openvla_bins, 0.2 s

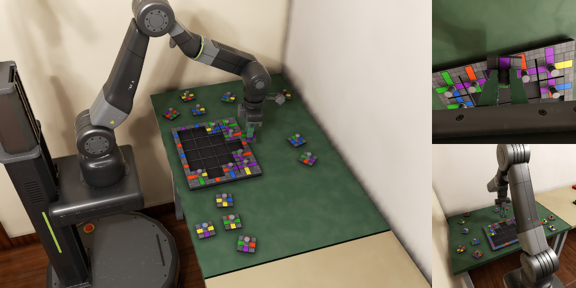R 114 -42 1482, -4 71 70, 12 70 -70, 14. Base. Camera 1079, 0 -73 -69

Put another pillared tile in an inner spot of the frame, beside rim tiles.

111 136 119 126 170 172 21 128 128 128
